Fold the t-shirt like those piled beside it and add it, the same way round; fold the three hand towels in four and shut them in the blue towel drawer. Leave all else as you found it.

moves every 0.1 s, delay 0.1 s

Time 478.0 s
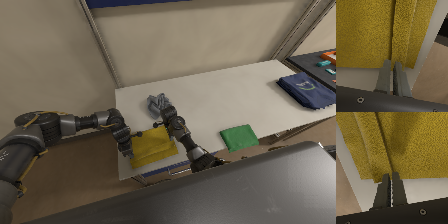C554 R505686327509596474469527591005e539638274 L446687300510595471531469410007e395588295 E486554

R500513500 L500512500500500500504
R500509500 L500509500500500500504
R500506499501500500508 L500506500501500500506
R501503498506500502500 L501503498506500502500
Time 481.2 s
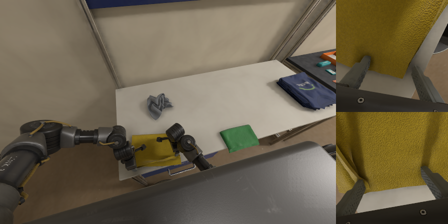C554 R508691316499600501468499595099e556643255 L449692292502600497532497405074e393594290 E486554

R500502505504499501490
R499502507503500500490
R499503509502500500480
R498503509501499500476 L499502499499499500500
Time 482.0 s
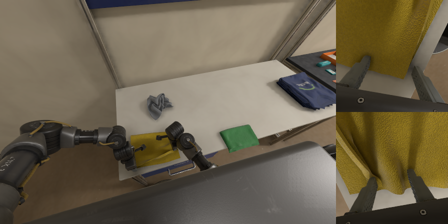C554 R507691320499600503468497595051e556643258 L449692292502600497532497405075e393595291 E486554

R498502507501500501492
R498502506500500500500
R498503504497500499500
R499503503493500498497
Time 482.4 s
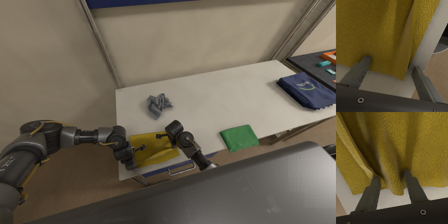C554 R506691322499600503468497595043e554643260 L449692292501600497532497405075e393595290 E486554

R499504502492500497490
R499503502493500497497
R500503501495500498509
hold
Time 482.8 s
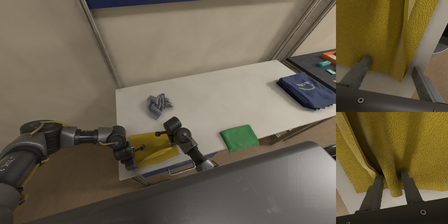C554 R506692323502600493468507594033e549642263 L449692291502600497532497405074e393595290 E486554

hold
hold
hold
hold
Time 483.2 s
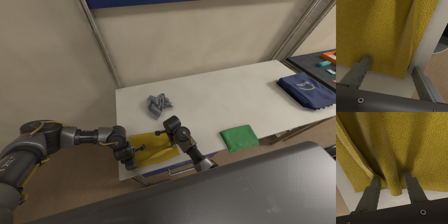C554 R506692323503600491468509594042e548642264 L449692292501600497532497405075e393595290 E486554

hold
R501502498501500500507
R501502497502500500514
R502503495
R502503495502500501518
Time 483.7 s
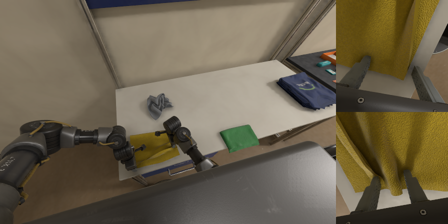C554 R506692322503600493468508594045e549642263 L449692291502600497532497405074e393595290 E486554

R502503495
R501503495501500501507
R501503495501500500500
R502503495502500500507
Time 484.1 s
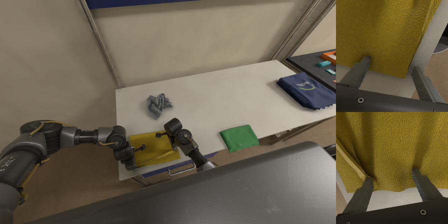C554 R507692321501600495468506595070e551642261 L449692291501600497532497405074e393595290 E486554

R502503495502500500500
R502504494502500501508
R502504494
R502504494501500500508
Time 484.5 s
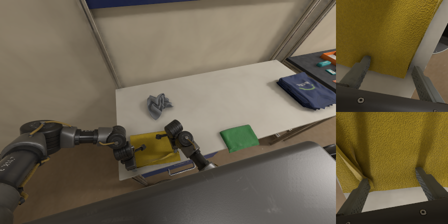C554 R507692319501600497468503595083e553643259 L449692291502600497532497405074e393595290 E486554

R502504495
R503504495501500500509
R503504495
R503504494501499500508
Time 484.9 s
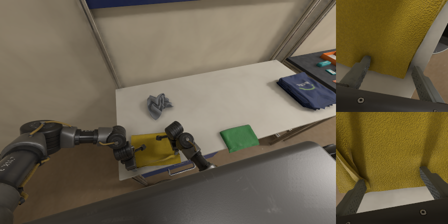C554 R507692318501600498468502595097e554643257 L449692291502600497532497405074e393595290 E486554

R503504494
R503504495
R503504496
hold
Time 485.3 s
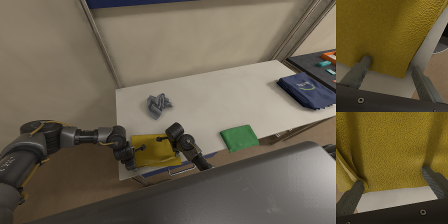C554 R508692316500600498468502595104e555643256 L449692291502600497532497405074e393595290 E486554

hold
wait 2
R502503499500499500500
R503502499498499499500
R503501498497499498500
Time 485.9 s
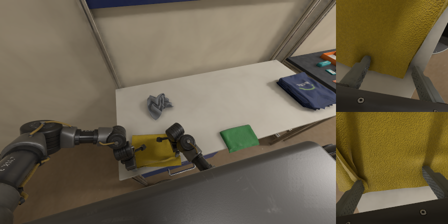C554 R508692316500600498468502595104e555643255 L449692291502600497532497405074e393595290 E486554

R502500499496500498500
R501498499495500498500
R501497500494500498500
R501497501493499497500
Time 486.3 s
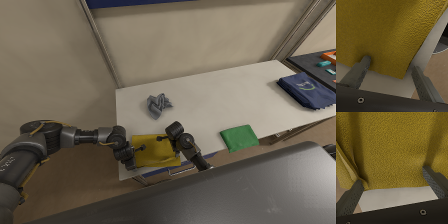C554 R508691315502600493469507595105e552643256 L449692291502600497532497405074e393595290 E486554

R500498501493499497500
R499498502493500497500
R498499503495500498500
R498500506496500499500
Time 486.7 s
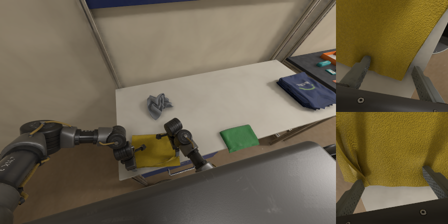C554 R508690315505599484468517593105e548642260 L449692291502600497532497405074e393595290 E486554

R496500511
R495500515
R493500519
R493500521
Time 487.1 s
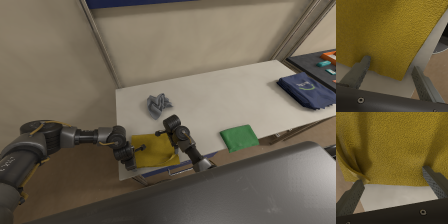C554 R507689319506598481468520593105e545641264 L449692292501600497532497405074e393595290 E486554

R493500521
R494500518
R495500513
R497500508
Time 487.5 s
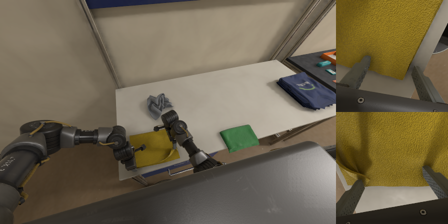C554 R505689326506598481468520593105e542639271 L449692291502600497532497405074e393595290 E486554

hold
hold
hold
R499497501501500500497 L499496501500501500504
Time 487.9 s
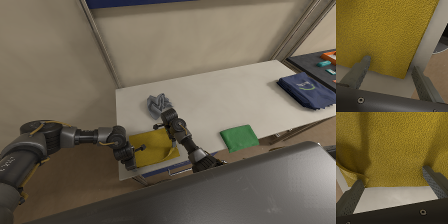C554 R504689328506598481468520593105e541639273 L449692291502600497532497405074e393595290 E486554

R499492502503500501494 L500489503501502501513
R499484503506500502500 L501479506502503501500
R499478504509500503491 L504473509502506501506
R500475507512501504500 L508476513502511500500
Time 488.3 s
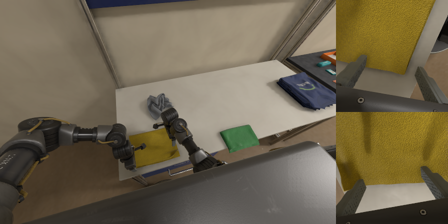C554 R504685329505599486468515594092e542639271 L449687293501600499529499404092e394592291 E486554

R502477510514502504488 L512486516501515500505
R506481514515503504500 L515494519500518500500
R509483518515503505489 L519496521500519500504
R513486520515503505500 L522497521500520500500
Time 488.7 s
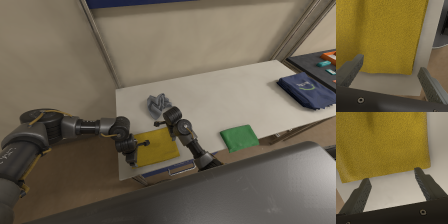C554 R505676334499600505471495595071e547641269 L454681299501600500509500400102e397587297 E486554

R516487520514503505493 L524497522500520500505e529490516
R522489519511502503500 L525498523500520501500
R527490519508501502493 L525498523500519500503
R533492519505500501500 L525500523500519500500
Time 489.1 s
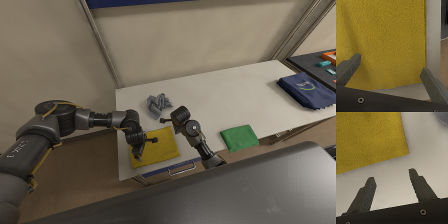C554 R512671341494597522474477594054e555642268 L463680308500600500482500402110e408584303 E486554

R538493519504500501495 L524503523500518500500
R539494518503500501500 L522510521501517500500
R536496516503500501500 L518515518501514500500
R527498512 L513515512500510500500
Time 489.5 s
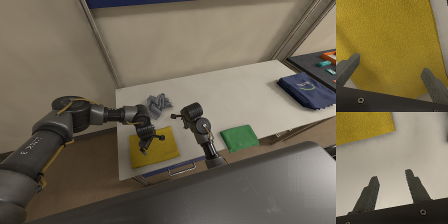C554 R526668348492596527475472593048e556642265 L472683317500600500459500409110e419582306 E486554

R518499507502500500500 L508510508500506500500
R508499503 L504505504
hold
hold
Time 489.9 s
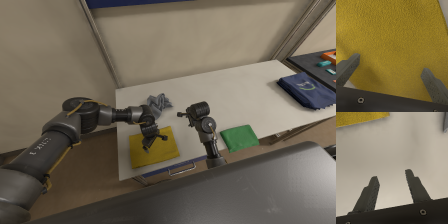C554 R532668351491595529475470592048e554642264 L475686319500600499452499412110e425584306 E486554

hold
L500504500
L500508500
R500500500 L499512499
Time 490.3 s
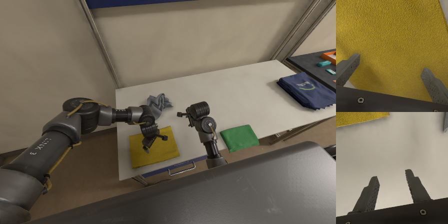C554 R532668351492595529475470592048e555642265 L475687320500600500452500412110e425585306 E486554

L500513499
L500512499
L500510500
L500506500
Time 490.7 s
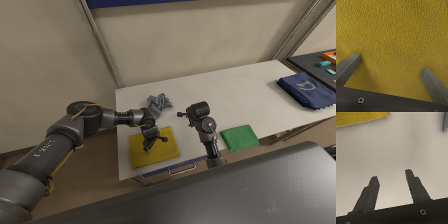C554 R533668351492595529475470592048e555642265 L475692319500600500452500412110e427588305 E486554

hold
hold
hold
L499503501500499500500
L498503501500497500500
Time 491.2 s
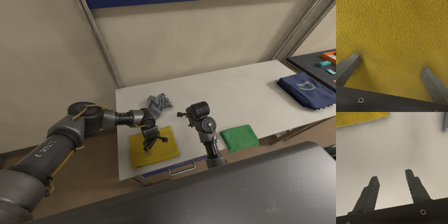C554 R532668351492595529475470592048e555642265 L475692320500600500452500412110e427588305 E486554

L497503503500493500500
L496503504500490500500
L495503505500486500500
L494503506500483500500
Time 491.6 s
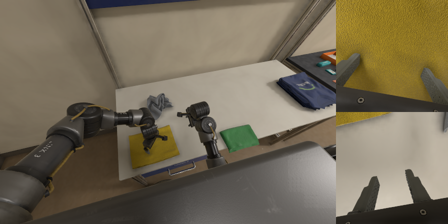C554 R532668351492595529475470592048e555642265 L474692321500600500461500408110e426589304 E486554

L493503506500481500500
L493503505500480500500
L493503505500480500500
L493503504500480500500e495503498
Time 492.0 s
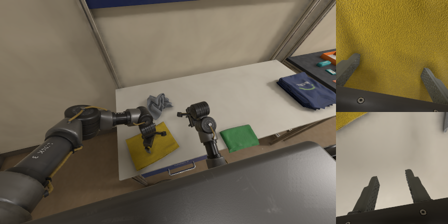C554 R532668351492595529475470592048e555642265 L472692323500600500484500401110e424591303 E486554

L493503504500480500500
L492503504500480500500
L492503503500480500500
L493503502500479500500
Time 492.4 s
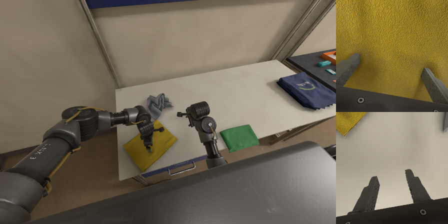C554 R532668351492595529475470592048e555642265 L470692324500600500510500400110e422591303 E486554

L494503501500479500500
L494503500500480500500
L495503498500480500500
L495503497500480500500
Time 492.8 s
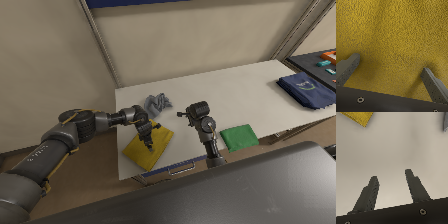C554 R532668351492595529475470592048e555642265 L468692324501600500535500406110e420594301 E486554

L496503497500479501500
L496503497500479500500
L497503497500480500500
L497503496499480500500
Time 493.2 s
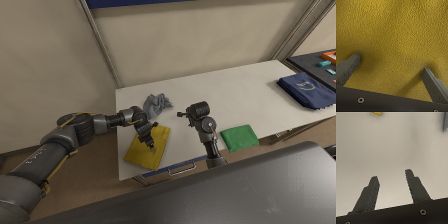C554 R532668351492595529475470592048e555642265 L466692323501600500558500419110e418596299 E486554

L499503494499480500500
L500503491500480500500
L501503487500480500500e496507494
L502503485500481500500
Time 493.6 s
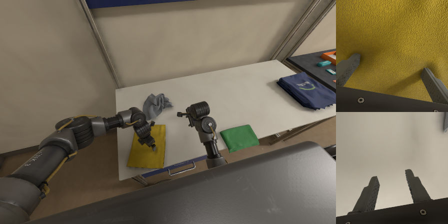C554 R532668351492595529475470592048e555642265 L466692321500600500577500436109e416599297 E486554

L502503485499483500500
L502503486499486500500
L501503490499490500500
L501503493500494500500
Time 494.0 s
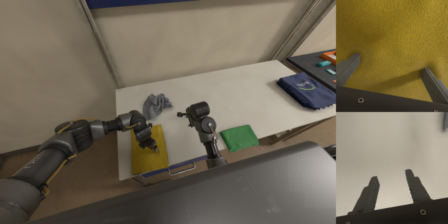C554 R532668351492595529475470592048e555642265 L467692316500600500588500453109e415601295 E486554

hold
hold
L500503498
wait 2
R496500500 L499498500499501500496
R491500501499500500500 L497493501499503500490e497489507
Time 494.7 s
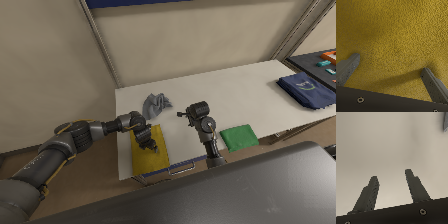C554 R532668351492595529475470592048e555642265 L467692315500600501590500456109e414602294 E486554

R483500502498501499500 L493482505500507500490e493475514
R475501502498501499500 L489474509500511500490e490468517
R466502502497501499500 L485473514500515500484
R461503502496501499500 L483481516499517500477
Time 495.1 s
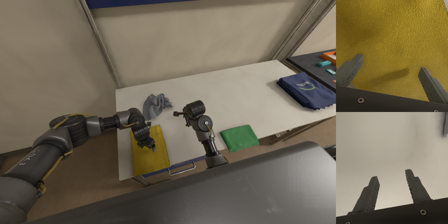C554 R526668352493596527475472593048e556642268 L465686317500600501586500449097e412595298 E486554

R458503502496501499500 L481488518500519500500
R457506501496500500500 L481494518500519500490
R458507500496500500500 L481498518500519500500
R459507500496501500500 L481498518500519500490
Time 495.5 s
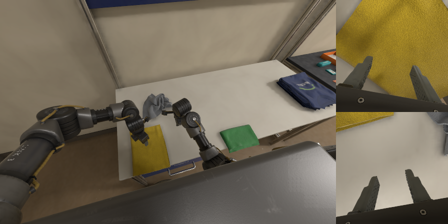C554 R511670352495597522476477594048e552639276 L458681323500600500571500430064e408587301 E486554

R461508499495501499500 L481499519500519500500
R464509498494500499500 L482498519500518500500
R476507498 L488499513500512500500
R489503499 L494500506
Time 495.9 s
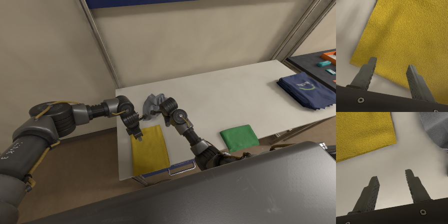C554 R494674352496599515476485596048e542635284 L450680331501600500549499413054e405583302 E486554

Re495499499
L501499499500500501492
R492505499498500500500 L496499504500505500500
R478513498495500499500 L488500513500512500500
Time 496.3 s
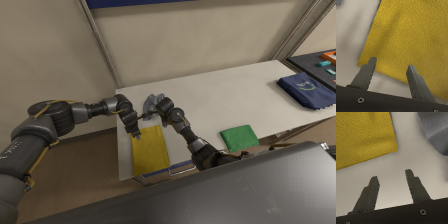C554 R493674352496599514476485596048e541635284 L449680332500600500547500412054e405583302 E486554

R469517497493500498500 L482504519500515500500
R470517497494500498500 L482509520500515500500
R478514498495500499500 L486510515501511500500
R486510498 L492508510501508500500
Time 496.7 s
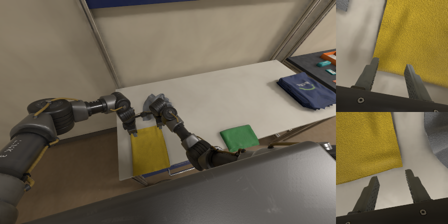C554 R484680351498600507476493597048e534632288 L444682338500600499531499405046e406581303 E486554

R494505498 L496504505
R498502499500500500500 L499502502
hold
hold
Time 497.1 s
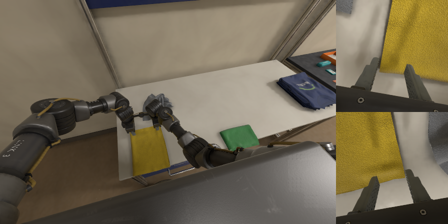C554 R480682350499600504476495597048e531630289 L441684341500600500524500403046e407582303 E486554

hold
R500503499 L500503499
R500506499 L501506499
R500511499500499500500 L501511498
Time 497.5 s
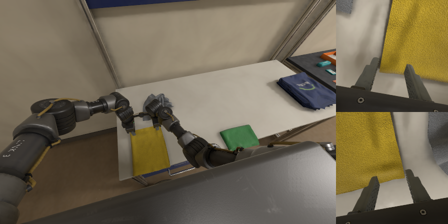C554 R480683350499600504476495597048e531630289 L442684341500600500524500403046e407582303 E486554

R500513500 L501513498500499500500
R500515500500498500500 L501515497
R499515500e502498506 L501515497500499500500
R499513500 L501513497500499500500
